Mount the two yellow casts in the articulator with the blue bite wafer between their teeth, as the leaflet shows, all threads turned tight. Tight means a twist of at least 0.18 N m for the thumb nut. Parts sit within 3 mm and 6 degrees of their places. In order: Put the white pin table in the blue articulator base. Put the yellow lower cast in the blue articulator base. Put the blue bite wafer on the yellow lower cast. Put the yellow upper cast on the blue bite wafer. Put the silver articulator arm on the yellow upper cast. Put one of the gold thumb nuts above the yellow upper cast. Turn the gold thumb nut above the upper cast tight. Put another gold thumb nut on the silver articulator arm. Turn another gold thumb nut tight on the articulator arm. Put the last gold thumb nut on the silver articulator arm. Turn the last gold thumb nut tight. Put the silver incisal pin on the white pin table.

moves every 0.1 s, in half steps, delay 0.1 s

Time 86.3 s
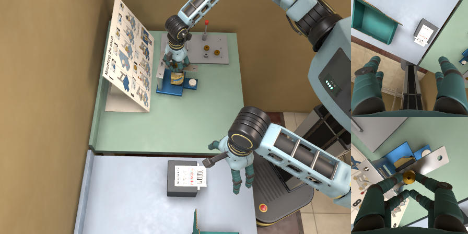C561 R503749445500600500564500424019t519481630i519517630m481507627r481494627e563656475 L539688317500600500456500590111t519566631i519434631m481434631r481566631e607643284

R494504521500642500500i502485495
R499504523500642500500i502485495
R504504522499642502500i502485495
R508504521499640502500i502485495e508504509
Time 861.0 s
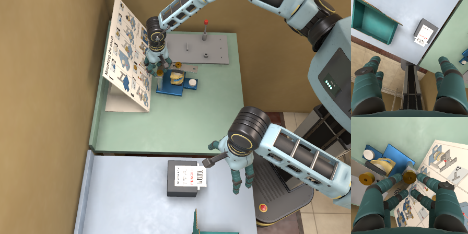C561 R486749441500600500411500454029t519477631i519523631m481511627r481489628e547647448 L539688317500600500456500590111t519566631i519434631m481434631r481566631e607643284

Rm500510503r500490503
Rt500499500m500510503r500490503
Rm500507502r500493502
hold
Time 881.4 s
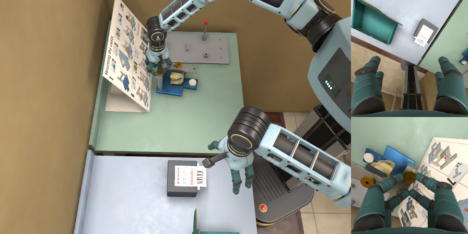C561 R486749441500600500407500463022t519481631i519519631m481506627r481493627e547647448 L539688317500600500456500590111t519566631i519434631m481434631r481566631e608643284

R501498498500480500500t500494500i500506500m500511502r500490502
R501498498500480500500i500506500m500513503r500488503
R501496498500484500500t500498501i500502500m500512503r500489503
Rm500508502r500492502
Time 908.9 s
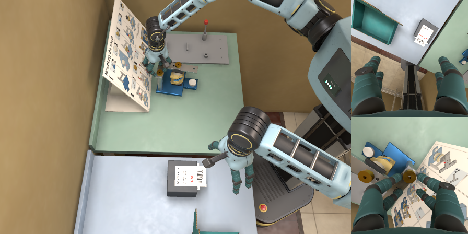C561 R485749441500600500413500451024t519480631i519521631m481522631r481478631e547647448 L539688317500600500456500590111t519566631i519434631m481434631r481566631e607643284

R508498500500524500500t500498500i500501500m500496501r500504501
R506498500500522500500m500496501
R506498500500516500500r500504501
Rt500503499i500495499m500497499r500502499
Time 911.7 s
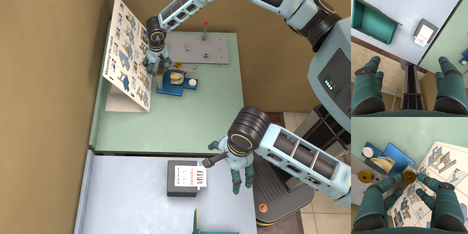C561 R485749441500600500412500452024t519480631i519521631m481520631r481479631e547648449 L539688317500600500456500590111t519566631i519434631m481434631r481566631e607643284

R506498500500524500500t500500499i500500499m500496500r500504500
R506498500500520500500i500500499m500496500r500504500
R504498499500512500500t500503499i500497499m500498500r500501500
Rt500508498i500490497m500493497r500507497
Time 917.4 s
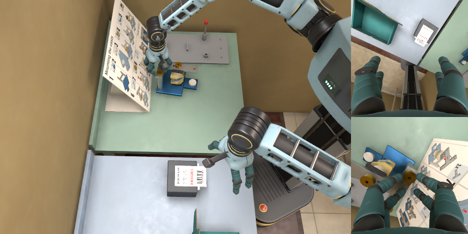C561 R486749441500600500408500462024t518480631i519520631m481516631r481484631e547647448 L539688317500600500456500590111t519566631i519434631m481434631r481566631e607643284

R504498499t500511496i500482494m500486494r500514494
Rm500489495
Rt500510497i500482494m500493497r500508497
Rr500505498
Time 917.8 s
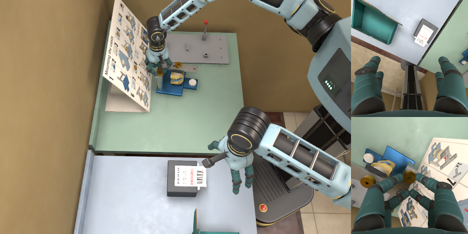C561 R486749441500600500407500463019t519482630i519518631m481507627r481494627e547647448 L538688317500600500456500590111t519566631i519434631m481434631r481566631e607643284

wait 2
R504498499500498500500t500505498i500491497m500498499r500502499
R504498499500496500500t500500499i500501500m500500499r500501500
R502498499500490500500t500498500i500502500m500502500r500498500
R501498498500484500500t500496500i500504500m500504500r500496500
R501498498500480500500t500494501i500505500m500509502r500489502
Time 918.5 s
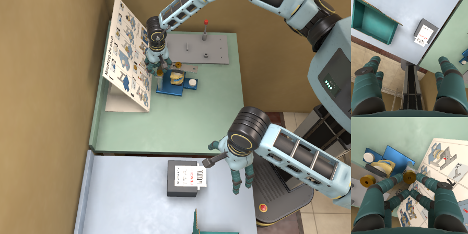C561 R486749441500600500408500460023t519480630i519520631m481508627r481493627e547647448 L539688317500600500456500590111t519566631i519434631m481434631r481566631e607643284

R501498498500480500500m500512503r500487503
Rt500498501i500502500m500511503r500488503
Rm500509502r500491502
Rt500501500
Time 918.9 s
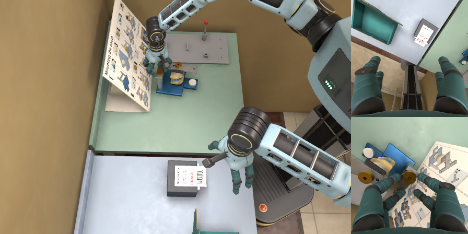C561 R485749441500600500413500451032t519475631i519524631m481519630r481481630e547648448 L538688317500600500456500590111t519566631i519434631m481434631r481566631e607643284

Rm500503501r500497501
Rm500502501
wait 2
R504496499500502500500t500505500i500494500m500495500r500505500
R504494499500506500500m500495500
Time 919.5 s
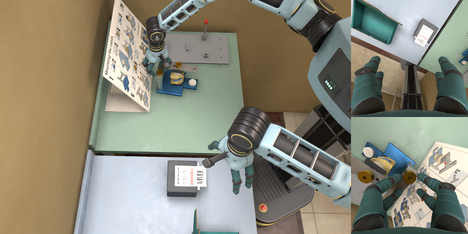C561 R485749441500600500413500451031t519476631i519524631m481524631r481477631e547648448 L539688317500600500456500590111t519566631i519434631m481434631r481566631e607643284

R506494500500516500500t500505500m500495500r500505500
R506496500502524501500t500505500m500495500r500505500
R506498500502522501500t500501500i500499499m500495500r500505500
R506498500500514500500t500503499i500494498m500496499r500504499
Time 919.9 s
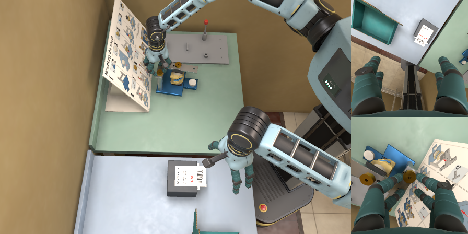C561 R486748441500600500408500461023t519481632i519520632m481517631r481483631e547647447 L539688317500600500456500590111t519566631i519434631m481434631r481566631e607643284

Rt500507497i500488496m500492497r500508497
Rt500511495i500482493m500487494r500513494
Rt500511496
Rt500512496i500482493m500491496r500509496
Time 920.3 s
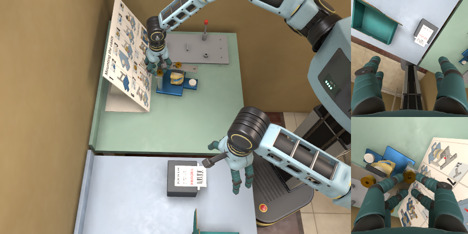C561 R486749441500600500407500463020t519482630i519518631m481507627r481493627e547647447 L538688317500600500456500590111t519566631i519434631m481434631r481566631e607643284

Ri500482494m500495498r500505498
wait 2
Rt500506498i500491497m500498499r500502499
R502496499500496500500t500500499i500500499m500500499r500500499
R502496499500490500500t500498500i500502500m500502500r500498500
R501496498500482500500t500496500i500504500m500504500r500496500
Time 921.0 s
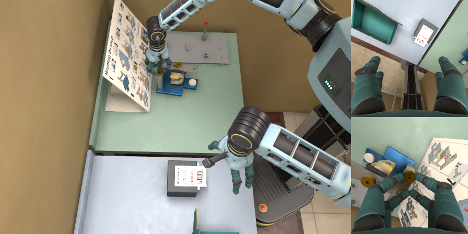C561 R486749441500600500408500461023t519481631i519520631m481507627r481493627e547647448 L539688317500600500456500590111t519566631i519434631m481434631r481566631e608643284

R501498498500480500500t500495500i500505500m500510502r500490502
R501498496500480500500t500494500i500505500m500512503r500488503
Rt500498500i500502500m500511503r500488503
Rm500508503
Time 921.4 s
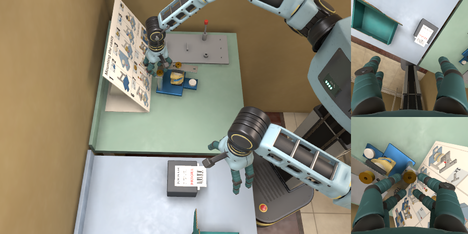C561 R485749441501600500412501452032t519475631i519524631m481516629r481484629e547648448 L539688317500600500456500590111t519566631i519434631m481434631r481566631e607643284

Ri500499500m500505502r500494502
Rm500504501
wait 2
R504498501499502502500t500509500i500495500m500495500r500505500
R504498501501506502500m500495500
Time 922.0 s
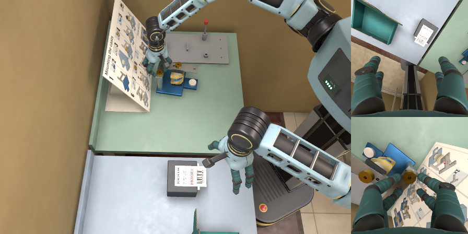C561 R485749441501600500413500451031t519476631i519524631m481524631r481477631e547648448 L539688317500600500456500590111t519566631i519434631m481434631r481566631e607643284

R506498502501516502500t500504500i500495500r500505500e499502502
R506496500500524500500t500498500i500499500m500495500r500505500
R506498500500522500500t500501500i500499500m500498500r500502500
R506498500500516500500t500506498i500493498m500494498r500506498
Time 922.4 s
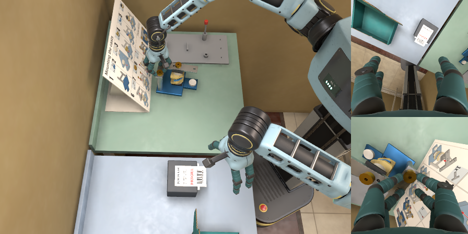C561 R486748441500600500409500459024t519480631i519521632m481518631r481483631e547647448 L539688317500600500456500590111t519566631i519434631m481434631r481566631e607643284

Rt500510497i500486495m500489496r500511496
Rt500512496i500482493m500486494r500515494
Rr500511495
Rt500512496m500493497r500507497
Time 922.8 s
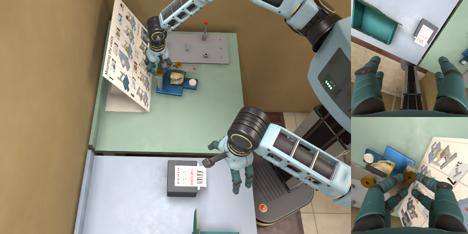C561 R486749441500600500407500464020t519483631i519519631m481509628r481491628e548647448 L538688317500600500456500590111t519566631i519434631m481434631r481566631e607643284

Ri500483494
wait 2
R502498499500498500500t500506498i500491497m500498499r500502499
R502498499500496500500t500499500i500500499m500501500r500501500
R501496498500488500500t500498500i500502500m500502500r500498500
R501498498500484500500t500496500i500504500m500504500r500496500
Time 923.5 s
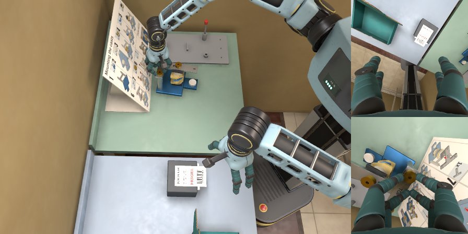C561 R486749441500600500407500463022t519482631i519520631m481508627r481494627e547647448 L539688317500600500456500590111t519566631i519434631m481434631r481566631e607643284

R501498496500480500500t500495500i500506500m500509501r500489501
R501498496500482500500t500494500i500505500m500511503r500487503
R502496499500488500500t500497500i500501500m500511503r500488503
Rm500508503r500491503
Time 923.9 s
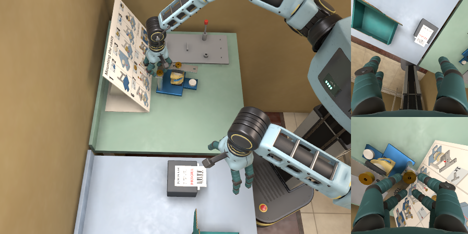C561 R485749441500600500412500453033t519476631i519525631m481516629r481484629e547648448 L538688317500600500456500590111t519566631i519434631m481434631r481566631e607643284

Rt500501500m500506502
hold
R502498499
Rr500499500
hold
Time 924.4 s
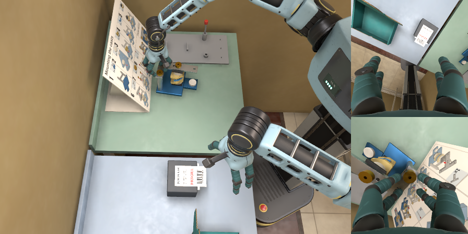C561 R485749441500600500413500451031t519476631i519524631m481523631r481477631e547648449 L539688317500600500456500590111t519566631i519434631m481434631r481566631e607643284

Rt500505500i500495500m500495500r500505500
R504498499500502500500r500505500
R506498500500506500500m500495500r500505500
R506498500500516500500t500505500i500495500m500495500r500505500
R508498500500524500500t500502499i500497499m500497499r500503499
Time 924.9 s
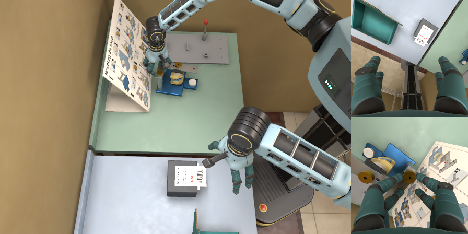C561 R485749441500600500412500453024t519480631i519521631m481519631r481481631e547648449 L539688317500600500456500590111t519566631i519434631m481434631r481566631e607643284

R506498500500520500500t500505498i500491497m500492497r500508497
Rt500509497i500485495m500487495r500513495
Rt500510497i500483494m500487495r500513495
Rt500511497i500483494m500489496r500510496
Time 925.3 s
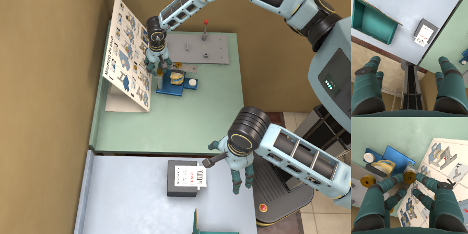C561 R486749441500600500407500463021t519482630i519519631m481512629r481488629e547647448 L539688317500600500456500590111t519566631i519434631m481434631r481566631e607643284

hold
Rm500495498
hold
Rt500508498i500487496m500497499r500504499
R504498499499498502500t500503500i500496499m500499500r500501500
R502498499499496502500t500499500i500501500m500501500r500499500
R502498499500490500500t500497500i500503500m500503500r500497500
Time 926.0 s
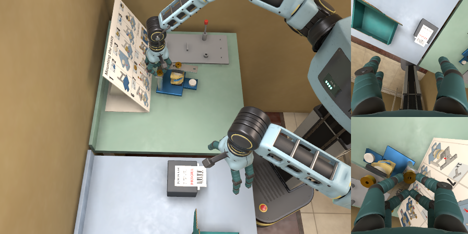C561 R486749441500600500407500462021t519482631i519519631m481507628r481493628e547647448 L539688317500600500456500590111t519566631i519434631m481434631r481566631e607643284

R501498498500484500500t500495500i500505500m500505500r500495500
R501498498500480500500t500494500i500506500m500512502r500489502
R501498498500480500500t500497500i500504500m500513503r500488503
Ri500501500m500511503r500489503
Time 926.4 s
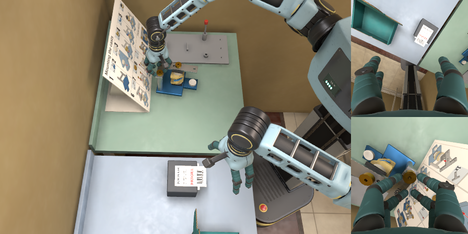C561 R486749441500600500411500454031t519476631i519524631m481514628r481486628e547648449 L538688317500600500456500590111t519566631i519434631m481434631r481566631e607643284

Ri500499500m500507502
Rm500504501r500495501
hold
Rm500502500
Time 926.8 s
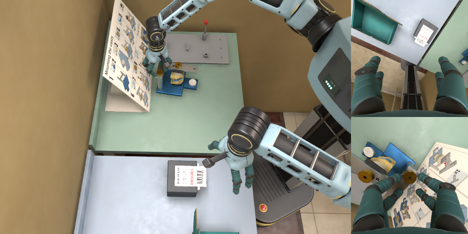C561 R485749441500600500413500450032t519476631i519524631m481523631r481477631e547648449 L539688317500600500456500590111t519566631i519434631m481434631r481566631e607643284

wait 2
R504496499502502501500t500505500i500495500m500495500r500504500
R504496499502506501500m500495500
R506496500499516502500t500505500i500495500r500504500
R506496500499524502500t500505500i500495500m500495500r500504500
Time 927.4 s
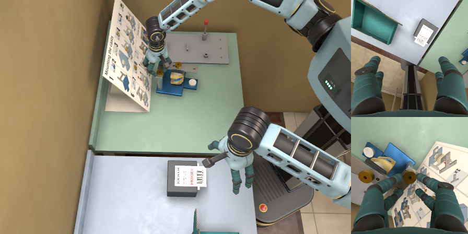C561 R486749441500600500412500453024t519480631i519521631m481519631r481480631e547647448 L539688317500600500456500590111t519566631i519434631m481434631r481566631e607643284

R506496500500522500500t500501500i500499500m500496500r500504500
R506498500500514500500m500496500r500504500
Rt500504498i500495498m500498499r500502499
Rt500509497i500488496m500493497r500507497
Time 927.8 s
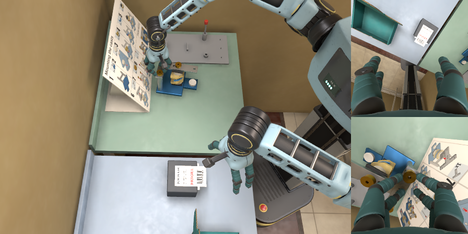C561 R486748441500600500407500462023t519481632i519520632m481516631r481483631e547647448 L539688317500600500456500590111t519566631i519434631m481434631r481566631e607643284

Rt500512496i500482494m500487495r500513495
Rt500512496i500482493m500487495r500513495
hold
hold
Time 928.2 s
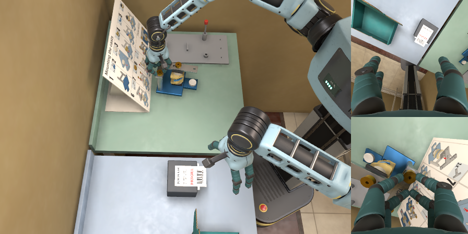C561 R486749441500600500407500463019t519483631i519519631m481506627r481493627e547647448 L539688317500600500456500590111t519566631i519434631m481434631r481566631e607643284

R502496499500498500500t500509498i500487496m500497499r500503499
R502496499500496500500t500503499i500495499m500499500r500501500
R502496499500490500500t500499500i500501500m500501500r500499500
R501498498500484500500t500497500i500503500m500503500r500497500
R501498498500480500500t500495500i500505500m500505500r500495500
